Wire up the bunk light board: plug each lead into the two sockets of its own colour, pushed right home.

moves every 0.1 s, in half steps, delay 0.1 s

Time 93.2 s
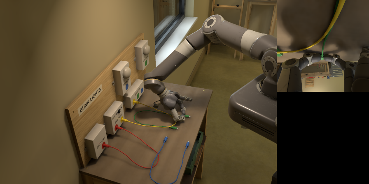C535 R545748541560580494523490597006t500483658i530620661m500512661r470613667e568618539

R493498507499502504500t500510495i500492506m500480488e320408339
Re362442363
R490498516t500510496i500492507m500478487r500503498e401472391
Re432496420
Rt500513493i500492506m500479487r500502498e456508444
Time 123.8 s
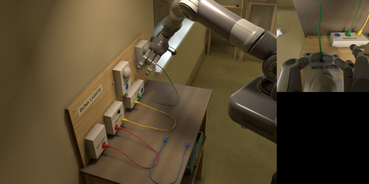C535 R503700609454588514459493409005t500481660i530594676m500509659r470595677e549590515

Rt500523482m500474483
R490500500t500523482m500476485
hold
hold
R488500500t500523481m500477487
R486500500
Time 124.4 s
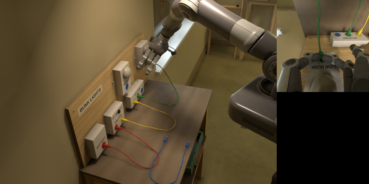C535 R503700609454588514459493409004t500481661i530594676m500508657r470595677e548590515

R484498501
hold
R484500501m500478488
hold
hold
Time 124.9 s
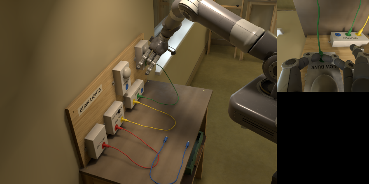C535 R503700610454588514459493409004t500481661i530594676m500508657r470595677e548590515

R482498501t500523480m500478490
R480498501
R486502500t500519488m500477485
R498502500m500476484
R500498502t500518489
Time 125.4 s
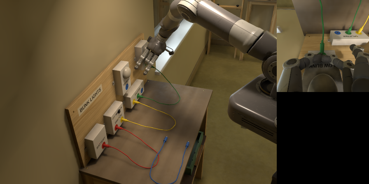C535 R499700610454587514460493409000t500487656i530594676m500504656r470595677e548591515

Rt500519488m500475483
R500500502
R500500500t500519487m500475482
Rt500518488i500499501m500476483r500499500
Rt500516489i500497501m500480485
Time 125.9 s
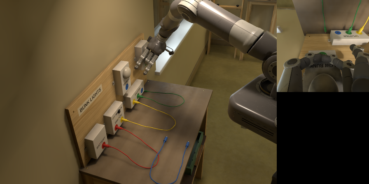C535 R500700610453587514460493409000t500487658i530594676m500504657r470595677e548591515

Rt500507493i500508496m500491492r500509495
Rt500494498i500521489m500510500r500517491
Rt500486501i500530482m500521503r500528482
Rt500486502i500520487m500521505r500522484
Rt500491501i500511491m500513503r500512490
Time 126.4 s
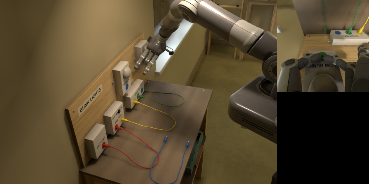C535 R500700610453587514460493409020t500477658i530620661m500520659r470621661e548591515

Ri500505496m500504501r500504496
Rt500499500r500505496
Rt500501500m500499500r500505496
Rr500504496
R504502497500500502500
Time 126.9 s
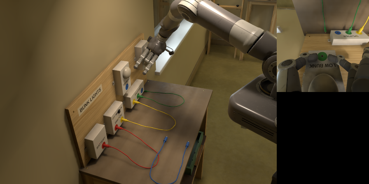C535 R500700610453587514460493409026t500474658i530625657m500524660r470624658e548591515

R509510494503500506500r500502498
R515514493503502508500r500503497
R515514493503502508500t500501500m500499500
R511510494503500506500r500504496
R506506497
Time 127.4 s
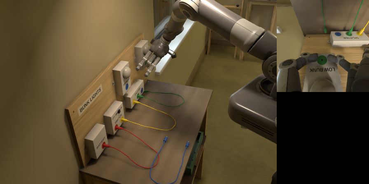C535 R503703609449584517459493409025t500475658i530625657m500523660r470621660e550589516

R502500500500500502500
hold
hold
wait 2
R498500498
hold
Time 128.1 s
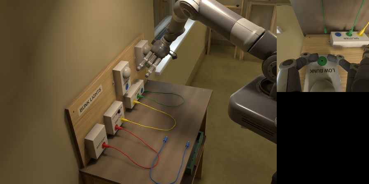C535 R503703609448584517459493409024t500475658i530625657m500523660r470621660e550589516

hold
hold
R517510491497496496500
R538526482495490495500
R559550474494486491500
R568572471492482487500
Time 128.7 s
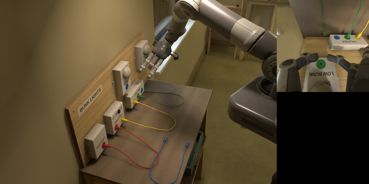C535 R508707606450586513464492407024t500475658i530625657m500523660r470621660e551590518

R547596476491478485500
R516608487491478485500
R497602496494482487500
R490586502496488490500
R490560502
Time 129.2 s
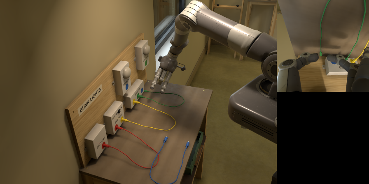C535 R516733601460592498481489403024t500475658i530625657m500523660r470621660e551611525

R490540502
R492518501500500500500
hold
hold
hold
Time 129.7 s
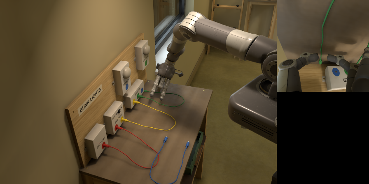C535 R514741601461592497482489402024t500475658i530625657m500523660r470621660e551616526

hold
R492512503502500500500
R487524504
R486528502
R488524504
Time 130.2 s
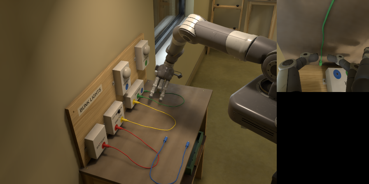C535 R512744602462592497482490402024t500475658i530625657m500523660r470621660e551619526

R492520501
R496514501
R498508500
hold
hold
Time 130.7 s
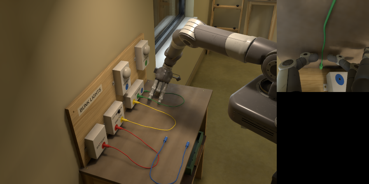C535 R511748602462592498482490402024t500476657i530625657m500523660r470621660e551624527

R502502500
hold
R500504500t500500501
hold
Rt500500501
hold
Rt500503501m500496501r500503497
Rt500504501
R500502498m500495500
Rt500503500m500494499
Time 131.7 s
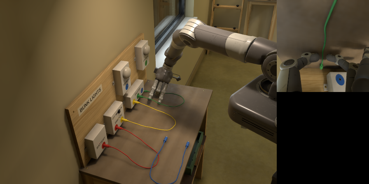C535 R511748603462592498482490402016t500479658i530625657m500519660r470621661e551624527

Rt500503500m500495500
Rt500503500m500495500
Rt500503500m500495500
Rt500503500m500495500
Rt500504500m500495500
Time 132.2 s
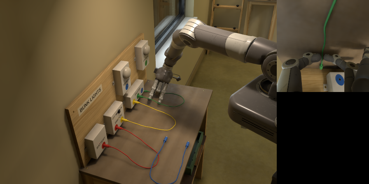C535 R511748602462592498482490402006t500483658i530625657m500512660r470620661e551624527

Rt500504500m500496500
R504502499t500504500m500497500
R518502497t500504500
R536500496t500504501
R548500494t500504500m500495499
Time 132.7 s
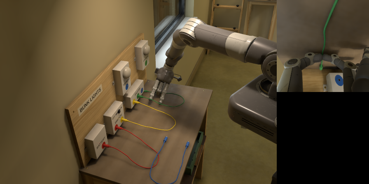C535 R514748602462592498482490402000t500488658i530625657m500508661r470620661e551622527

R552500494t500504500
R552500494t500505500m500494499
R550502494t500503498i500499501m500493496
R544502495t500511492i500495504m500481487r500501499
R536502496t500517487i500493506m500471477r500497502
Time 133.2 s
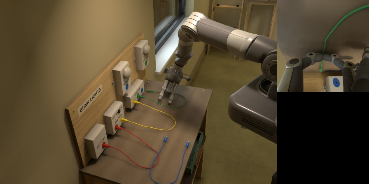C535 R528748600461592498482490402000t500490659i530623658m500508662r470620661e554617529

R520502499t500520485i500493506m500468474r500494505
R508502499i500492506r500494505
Ri500492506r500496503
Ri500492506r500496503
Rt500519485i500494504
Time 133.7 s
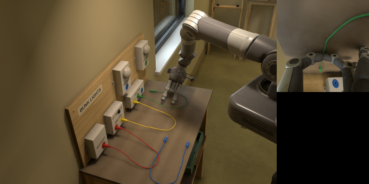C535 R530748600461592497482490402000t500490659i530614665m500508662r470611668e555616530

R498502502502500500500t500512490i500499501m500478482r500502498
Rt500498496i500502498m500498493r500506496
Rt500487500i500504497m500512498r500514489
Rt500485500m500515499r500515488
Ri500506495m500515502r500510492
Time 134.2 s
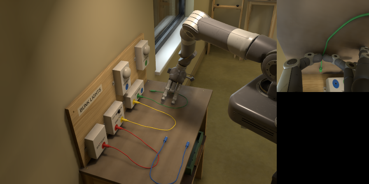C535 R530748600462592498482490402011t500482657i530618663m500516659r470620661e555616530

Rt500491502i500508493m500507501r500505495
R500500500m500502500r500502498
Rt500496501i500504497
Rm500499500
Rt500497501
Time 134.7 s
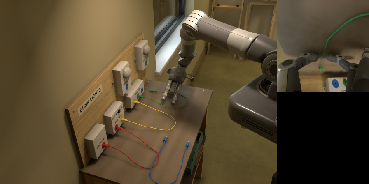C535 R530748600462592498482491402025t500475657i530625657m500523660r470625657e554616529

R500500502
R498498502t500499502
R496486501i500502498
R494472501
R492460501t500502500
R492460499
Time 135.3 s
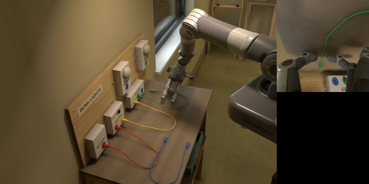C535 R530745600462592498482491402026t500473659i530623659m500522660r470625657e554614529

R492466501t500502499
R494476501
R496486501
hold
hold
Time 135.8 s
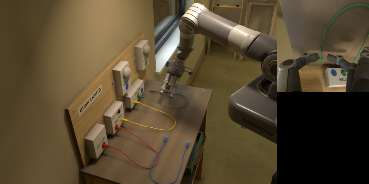C535 R528737600462592498482490402024t500475658i530623659m500522660r470625657e553608527

hold
hold
R478502504501500508500
R455506509503500518500
R437514514504500524500
R432516517505502528500e515534518
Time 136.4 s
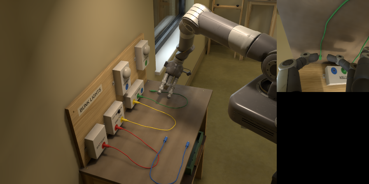C535 R521738602454589499482490402024t500475658i530623659m500522660r470625657e556611530

R443512513504502524500
R461508508503500516500
R479504506502500510500
hold
hold
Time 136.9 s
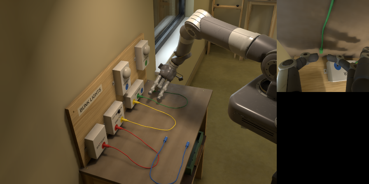C535 R509741604441581501483490402024t500475658i530623659m500522660r470625657e558617532

hold
R492512501
R485524505502498500500
R486528502
R492524501
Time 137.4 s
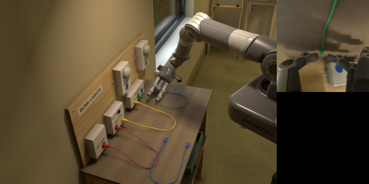C535 R507745605441581502484490402024t500475658i530623659m500522660r470625657e558621532

R498520500
R500514502
hold
R500502500i500502498
hold
Ri500502498
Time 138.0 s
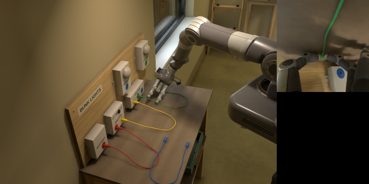C535 R507748605441581502484490402023t500476658i530623659m500522660r470625657e558624533

Ri500503497
hold
Ri500503496
R504500497
R508498497i500504496
Ri500505495
Ri500505494
Ri500503497
Ri500502498
Rt500504500m500496500
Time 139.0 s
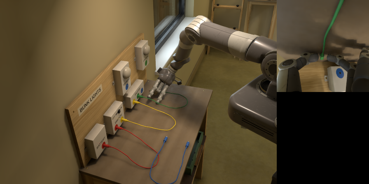C535 R508748605441581502484491402023t500476658i530622659m500522660r470625657e558623533

Rt500505500m500495500
Rm500495500
Rt500504500m500495500
Rt500503500m500495500
Rt500503500m500495500
Rt500504500m500495500
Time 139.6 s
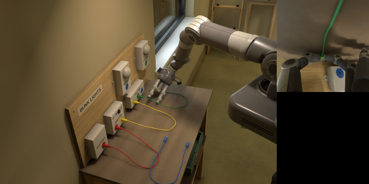C535 R508748605441581502484490402009t500481658i530622659m500514660r470625657e558623533

Rt500504500m500495500
Rt500502498i500502498m500495497r500499501
Rt500502497i500501499m500494496r500496503
R500498500t500505497i500499500m500492495r500495505
R500480500i500498501m500492496r500493505
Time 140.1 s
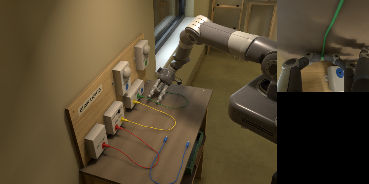C535 R508747605441581502484491402007t500482658i530621660m500512660r470623658e558623533

R502460500t500506497i500498501m500491496r500493505
R508432497502504498500t500507497i500501499m500490495r500494504
R517414493501508496500i500501499m500489494r500494504
R527400492499514496500t500507496i500501499r500494504
R539396490499518494500t500508495i500501499m500488493r500495504
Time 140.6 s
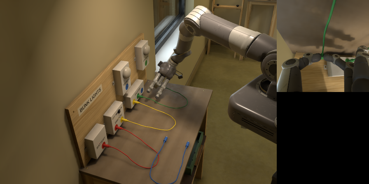C535 R510731604442582505479492403006t500483659i530613667m500512661r470612666e556604528

R542396487499518492500m500487493r500496503
R537402488499516492500t500509495m500486492
R512418496499514492500
R489438508499510494500t500510494i500505496m500485491r500500499
R476466514m500484491r500501500
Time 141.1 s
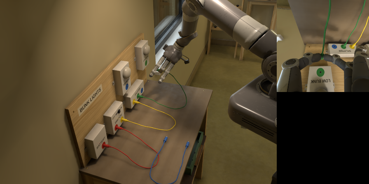C535 R518706602449585514464493407006t500483659i530610669m500512661r470608670e555582517

R472486513t500511494m500484490r500501500
R483498507i500503498m500483490r500497502
R494498503t500510494i500501499m500484491r500495503
Ri500499500r500494503
Ri500498501r500493504
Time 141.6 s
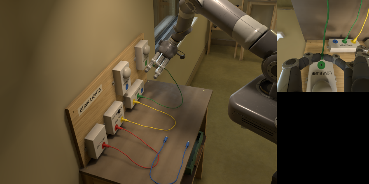C535 R514702604450585514463493407006t500483659i530611668m500512661r470605671e554583517

Ri500494504m500484490r500493503
Ri500492505r500494503
Ri500494504r500495502
hold
hold
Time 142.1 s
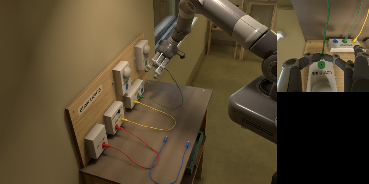C535 R514702604449585514463493407006t500483659i530603673m500512661r470596676e554583517

hold
R485492507500502502500i500501499
R468484513e489506494
R464486514500502502500e487512494
R467494511i500498501
R481498507
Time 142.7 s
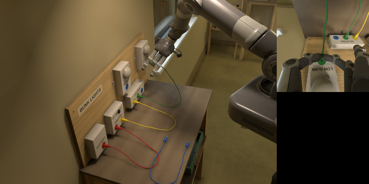C535 R507700607449584515462493408006t500483659i530603673m500512661r470595676e552586516

R491498506
R494498503i500497501
R492498501
R492500501
R492500503t500512493i500497501m500481488
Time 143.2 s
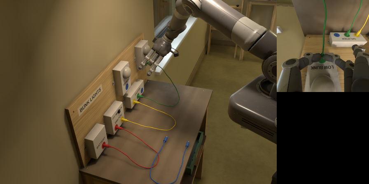C535 R505700608449584515462493408006t500483659i530599675m500512661r470595676e552586516

R492498503t500514491i500496502m500478485
R490498504t500516490m500476483
R488500504t500518489m500473481
R488500504t500519487m500471478
R488500502t500520486m500470477
